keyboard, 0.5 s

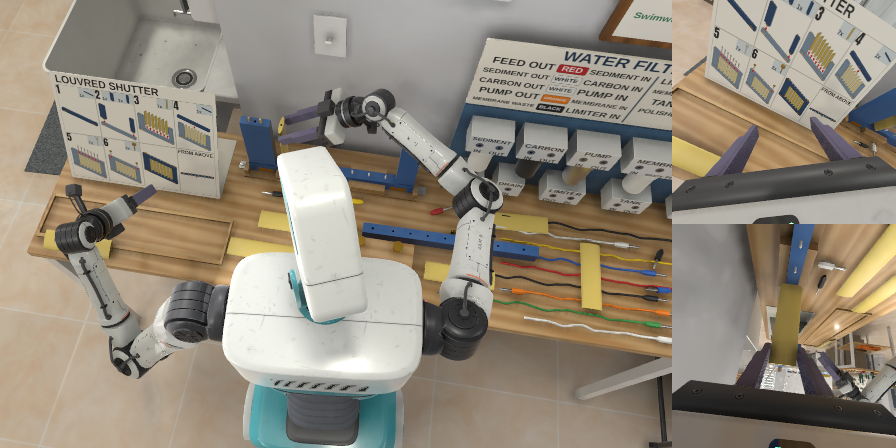R -117 1120 775, -83 55 12, -15 0 -99, 49. L -492 1193 619, 11 71 70, 87 -41 28, 96. Base. Camera 2106, 0 91 42, 100 0 0

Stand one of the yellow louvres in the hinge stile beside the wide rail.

R> f2 z21
